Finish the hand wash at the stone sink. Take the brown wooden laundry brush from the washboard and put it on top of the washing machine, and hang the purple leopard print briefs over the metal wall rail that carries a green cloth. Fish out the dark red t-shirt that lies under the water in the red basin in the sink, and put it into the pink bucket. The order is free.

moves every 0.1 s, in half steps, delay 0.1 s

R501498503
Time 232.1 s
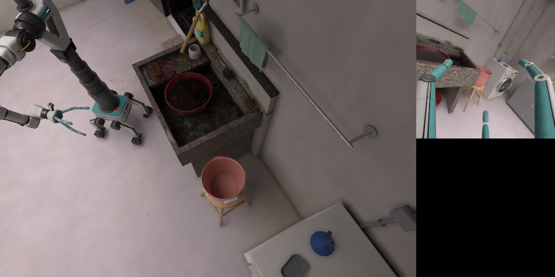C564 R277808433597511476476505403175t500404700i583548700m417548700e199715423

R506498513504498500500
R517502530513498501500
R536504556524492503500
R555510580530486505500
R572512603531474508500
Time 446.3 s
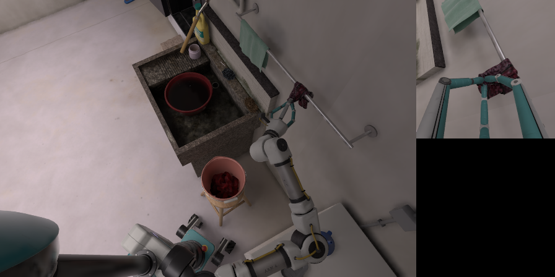C564 R565734402552519583579451463003t500489694i507499698m495498699e560740260

hold
hold
hold
hold
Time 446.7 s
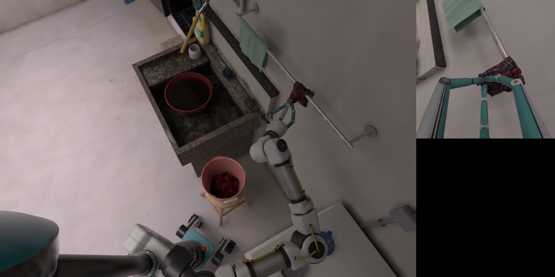C564 R565735402552519583579451463003t500489694i507499698m495498699e559740260

hold
hold
hold
hold
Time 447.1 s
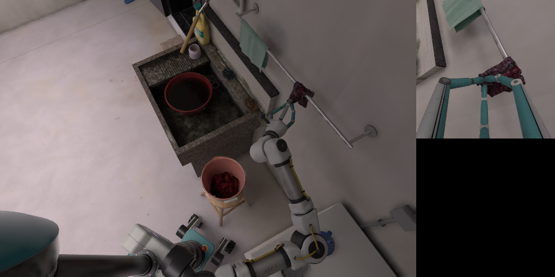C564 R565735402552519583579451463003t500489694i507499698m495498699e559740260

hold
hold
hold
hold
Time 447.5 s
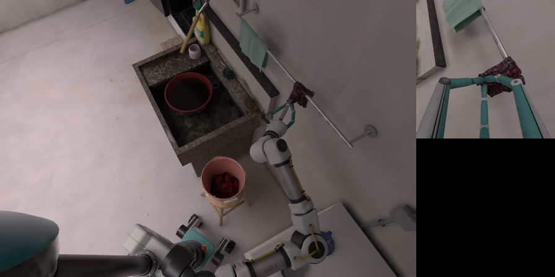C564 R565735402552519583579451463003t500489694i507499698m495498699e559740260

hold
hold
hold
Rt500526489i453478469m547477468
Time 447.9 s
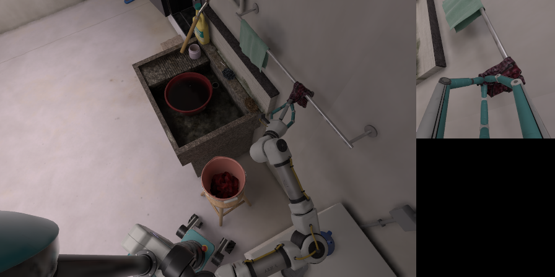C564 R565735402552519583579451463003t500489694i507499698m495498699e559740260

Rt500513496i470488484m529488483
Rt500494502i500505497m499505497
Rt500482505i518515501m481515501
Rt500480505i521516501m478517501
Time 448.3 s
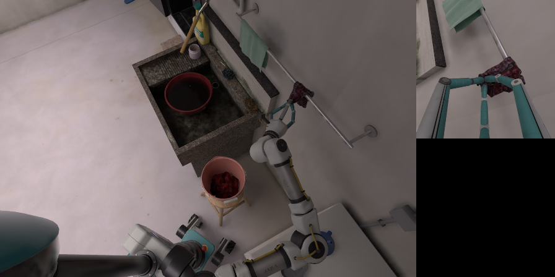C564 R565735402552519583579451463007t500486696i508502697m493501697e559740260

Ri517511502
Rt500498500i505503500m495504500
Rt500501500m501500500
Ri499499500
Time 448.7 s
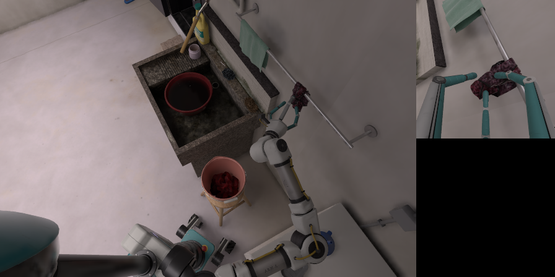C564 R565735402552519583579451463049t500470699i527515699m473516699e559740260

Rm501499500
hold
hold
hold
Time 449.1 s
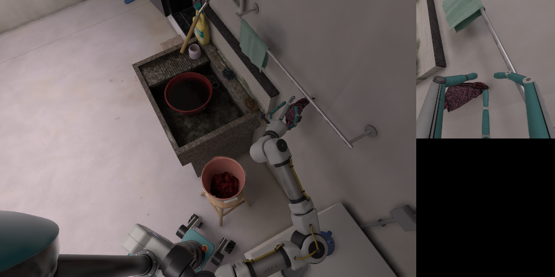C564 R565735402552519583579451463047t500470699i526515699m475515699e559740260

hold
hold
hold
hold
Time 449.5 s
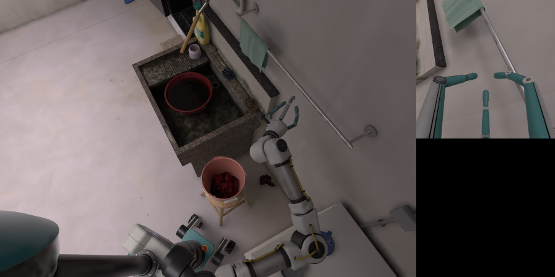C564 R565735402552519583579451463046t500470699i526515699m475515699e559740260

hold
hold
hold
hold
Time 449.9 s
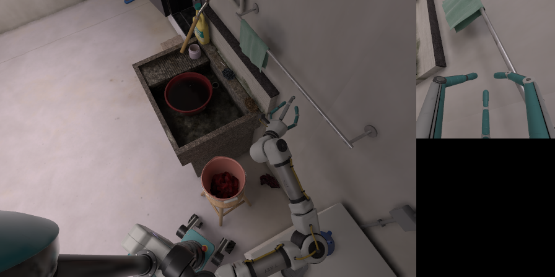C564 R565735402552519583579451463046t500470699i526515699m475515699e559740260

hold
hold
hold
hold
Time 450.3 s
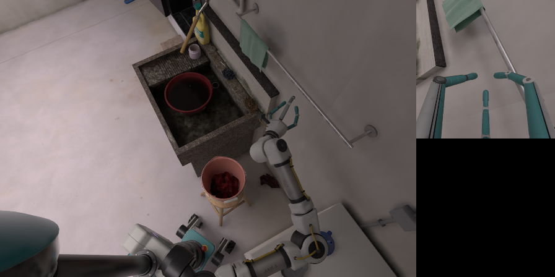C564 R565735402552519583579451463046t500470699i526515699m475515699e559740260

hold
hold
hold
hold
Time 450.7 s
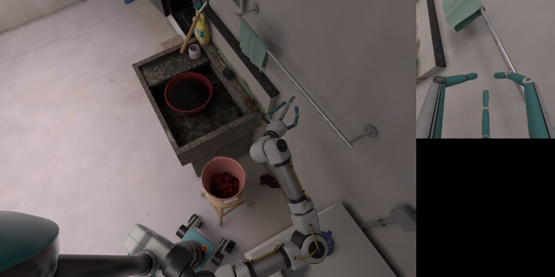C564 R565735402552519583579451463046t500470699i526515699m475515699e559740260

hold
R487500482499500502500t500502500i499499500m502499500
R476504463496500502500t500507498i492496498m508495498
R459514434492500505500t500500501i499500500m500499500
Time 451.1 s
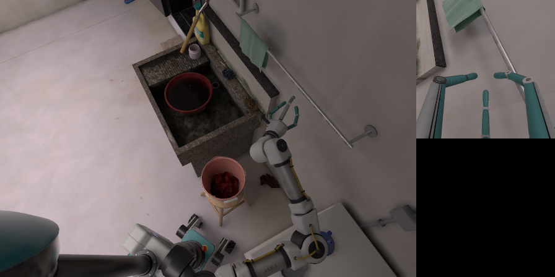C564 R564735401552520583579451463044t500472699i525514699m476514699e560740259

R448524410488500507500t500497501i502501501m497501501
R442546394484500511500
R443566388480500513500
R452592393476500515500
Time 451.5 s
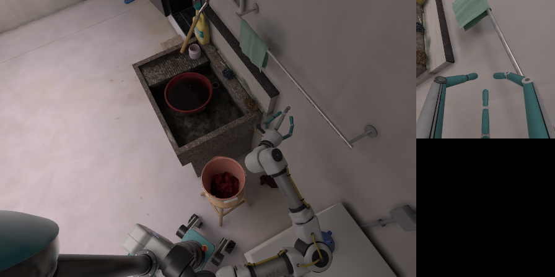C564 R557741387550527582581452466045t500471700i525514699m475514700e563741250

R463612405475500517500
R477628424473500516500
R489640439472500518500
R496646450472500518500
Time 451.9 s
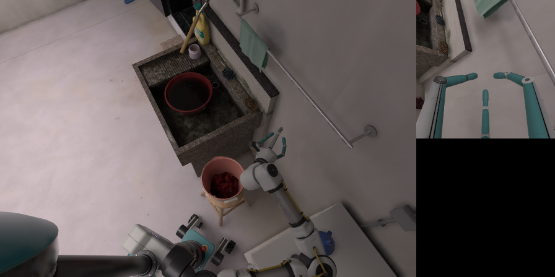C564 R551760371547542577585455473045t500471700i525514699m475514700e564745241

R499650457472500518500
R503650459471500515500
R503650462471500515500
R503650462473500516500
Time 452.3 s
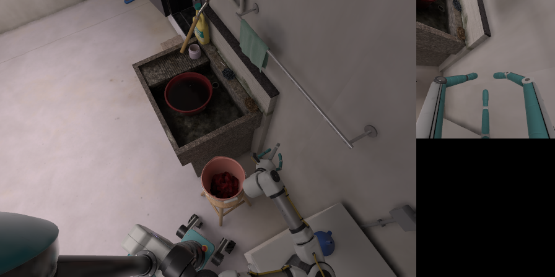C564 R551786363543558569589460479045t500471700i525514699m475514700e564752235

R503648462472500518500
R503644462473500516500
R504634464476500515500e494526484
R500614469480500513500
